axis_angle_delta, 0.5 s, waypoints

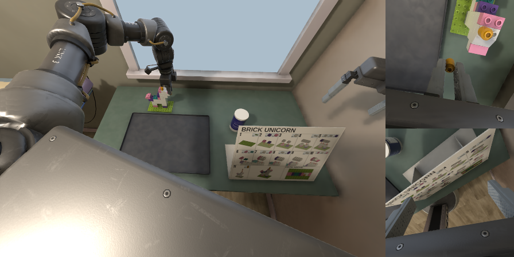R 543 -287 427, 0 0 -100, 0 -100 0, 110. L 596 366 193, 0 0 -100, 95 30 0, 14. Head 23 58. Camera 114 27 736, 48 20 -85, 39 -92 0

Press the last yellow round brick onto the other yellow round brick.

right position: 0.0 -0.1 0.0; rotation: 0.00 -0.03 -1.00 0.9
left position: 1.7 6.2 7.1; rotation: 0.22 0.47 -0.85 0.5; gripper: 1.1
head: -0.7 0.0
